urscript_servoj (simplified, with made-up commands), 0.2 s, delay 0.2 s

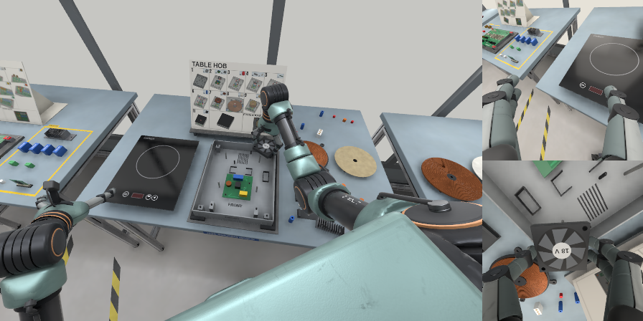R joints 34 12 81 11 -114 -29, 573 -322 960, 2 0 -100, 89 45 2, 74, tips 0 -47 145, 12 44 147, -12 44 147. L joints -6 15 139 0 -80 91, 509 294 1067, 80 13 -59, -2 -97 -24, 126, tips 0 75 145, 12 -74 147, -12 -74 147. Torso joints 782. Base. Head -22 52. Camera 123 -29 1537, 57 -23 -79, -37 -93 0
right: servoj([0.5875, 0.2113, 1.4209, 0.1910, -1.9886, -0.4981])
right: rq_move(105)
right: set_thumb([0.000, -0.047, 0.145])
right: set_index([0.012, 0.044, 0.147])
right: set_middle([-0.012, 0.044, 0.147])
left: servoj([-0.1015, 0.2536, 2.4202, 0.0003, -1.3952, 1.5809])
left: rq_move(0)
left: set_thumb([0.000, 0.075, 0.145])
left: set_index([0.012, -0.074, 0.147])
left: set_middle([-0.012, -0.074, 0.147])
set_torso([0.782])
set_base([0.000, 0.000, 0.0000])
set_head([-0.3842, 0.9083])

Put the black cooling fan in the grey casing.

right: servoj([0.6831, 0.0186, 1.2501, 0.0165, -1.9322, -0.9718])
right: rq_move(136)
right: set_thumb([0.000, -0.023, 0.143])
right: set_index([0.012, 0.025, 0.145])
right: set_middle([-0.012, 0.025, 0.145])
left: servoj([-0.1020, 0.2517, 2.4219, -0.0006, -1.3957, 1.5793])
set_base([0.000, 0.000, 0.0002])
